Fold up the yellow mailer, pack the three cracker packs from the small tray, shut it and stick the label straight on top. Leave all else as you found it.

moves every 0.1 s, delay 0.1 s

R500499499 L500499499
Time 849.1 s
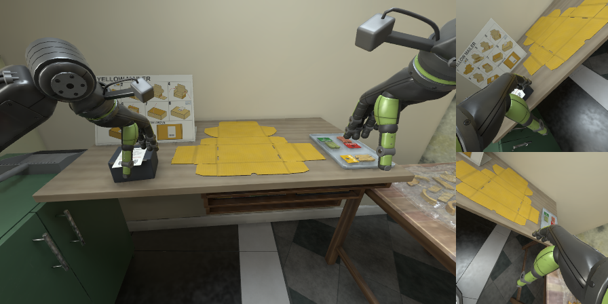C528 R560538327501600500512499599096t515488623i521606624m504606625r487607622l472604602e612526263 L447557346499600499488499401096t515512623i521394624m504394625r487393622l472396602e386545289 E507528

R500497499 L500497499
R500492499e500493500 L500492499e500493500
R500486499e501486500 L500485499e500486500
R500480498e501480500 L501479499e500480500
R500476498e500478500 L500476499e500477500
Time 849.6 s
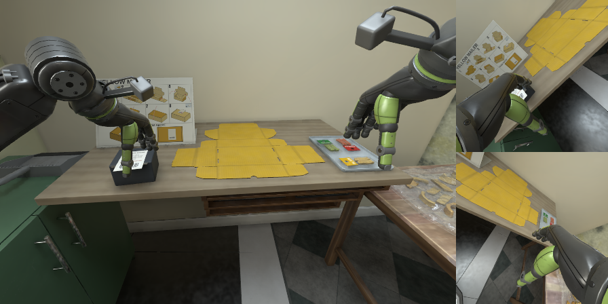C528 R560538327501600500512500599096t515488623i521606624m504606625r487607622l472604602e612527263 L447556346499600499488499401096t515512623i521394624m504394625r487393622l472396602e386546289 E507528

R500470499e498475500 L500471499e502475501
R500473499e498477500 L500473498e501477501
R500478499e500480500 L501478498e500480500
R501480499e501481500 L500480499e500481500
R501479499e501480500 L500479499e500480500
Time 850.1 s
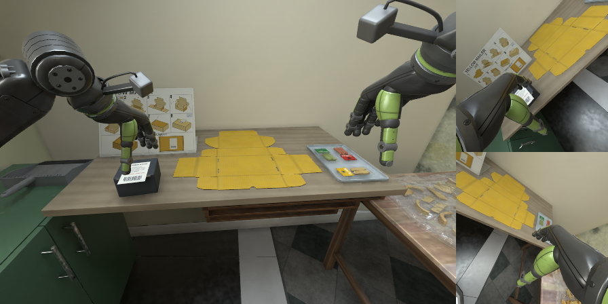C528 R560536327501600500512500599096t515488623i521606624m504606625r487607622l472604602e611526263 L447555346499600499488499401096t515512623i521394624m504394625r487393622l472396602e386545290 E507528

R500478498e501479499 L500478499e500479500
R500479498e500479500 L500478498e500479500
R500478499e500479500 L500478498e500479500
R500478499e500479500 L500478499e500479500
R500478499e500479500 L500478499e500479500
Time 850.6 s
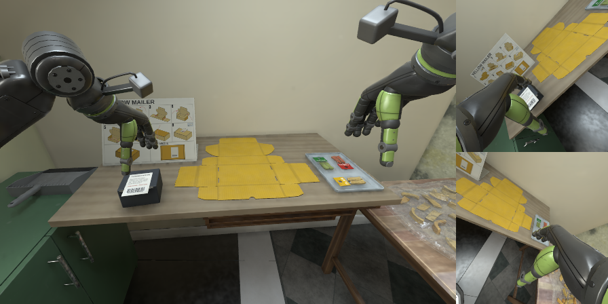C528 R560537327501600500512500599096t515488623i521606624m504606625r487607622l472604602e611526263 L447555345499600499488499401096t515512623i521394624m504394625r487393622l472396602e386546289 E507528

R500479498e500480500 L500478499e500479500
R500481498e501481500 L501480499e500480500
R500485499e502482500 L501485499e498482499
R500491499 L500492499
hold
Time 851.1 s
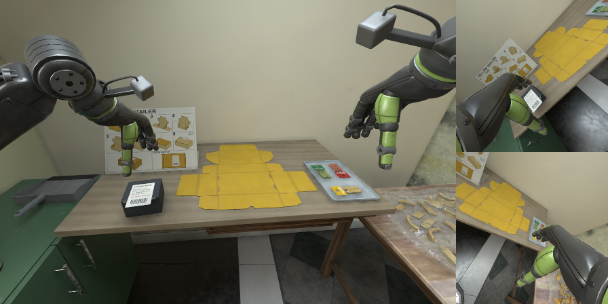C528 R560538326501600500512499599096t515488623i521606624m504606625r487607622l472604602e612526263 L447557346499600499488499401096t515512623i521394624m504394625r487393622l472396602e386546289 E507528

hold
hold
hold
R501499499
B502498502
B508491506
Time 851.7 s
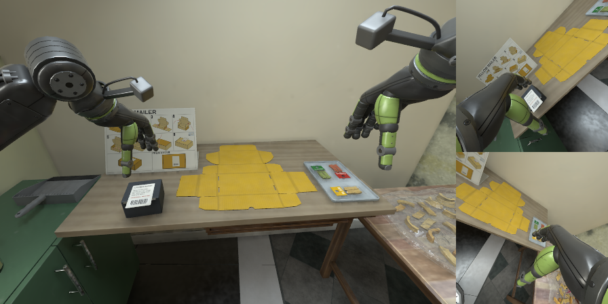C528 R560538326501600500512500599096t515488623i521606624m504606625r487607622l472604602e612525263 L447556346499600499488499401096t515512623i521394624m504394625r487393622l472396602e386545289 E507528

B517482512
B526473517
B533466522
B539460526
B544456530
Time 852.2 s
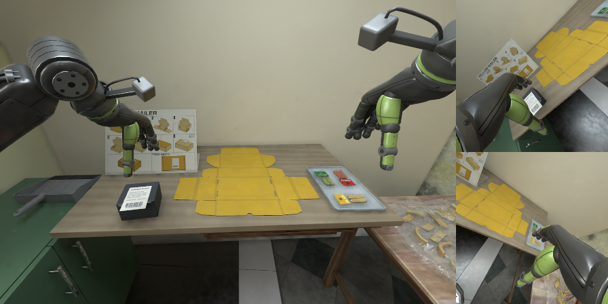C528 R561538327501600501512499599096t515488623i521606624m504606625r487607622l472604602e613526263 L448556346499600499488499401096t515512623i521394624m504394625r487393622l472396602e387545290 E507528

B546455531
B546454532
B544455531
B541458528
B537463525
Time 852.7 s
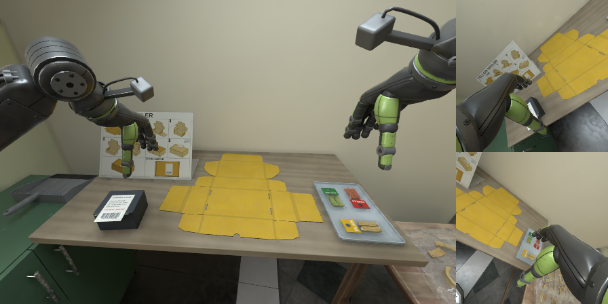C528 R560538327501600500512500599096t515488623i521606624m504606625r487607622l472604602e611525263 L447557346499600499488499401096t515512623i521394624m504394625r487393622l472396602e385545289 E507528

B531469521
R497498498 B523476516
L496499497 B515484511
B507493505
hold
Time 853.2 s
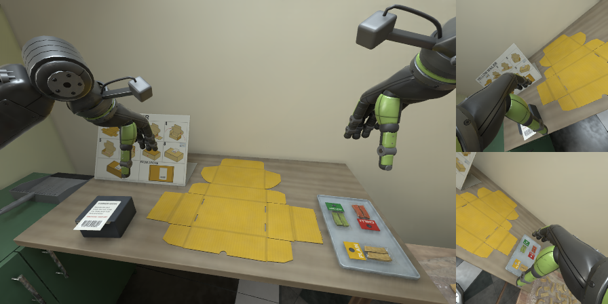C528 R559538326500600500512500599096t515488623i521606624m504606625r487607622l472604602e610525262 L446556345499600499488499401096t515512623i521394624m504394625r487393622l472396602e384545287 E507528

hold
hold
hold
hold
hold
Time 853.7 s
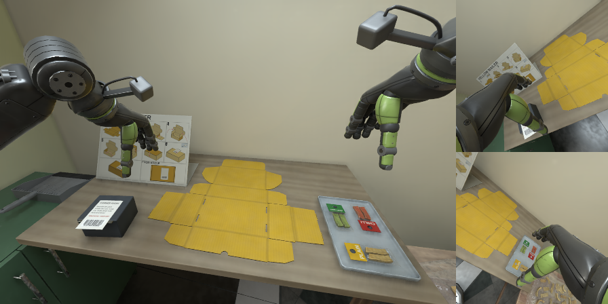C528 R560538326501600501512499599096t515488623i521606624m504606625r487607622l472604602e612525263 L447556346500600499488499401096t515512623i521394624m504394625r487393622l472396602e386545289 E507528

hold
hold
hold
L500499499 E499501
E489515
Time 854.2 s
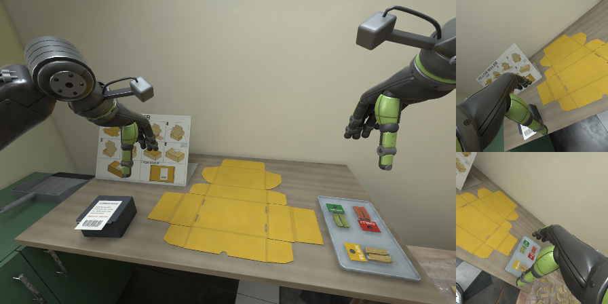C528 R560538326501600500512500599096t515488623i521606624m504606625r487607622l472604602e612525263 L447556345499600499488499401096t515512623i521394624m504394625r487393622l472396602e386545289 E507528

E472536
E459553
E461551
hold
hold
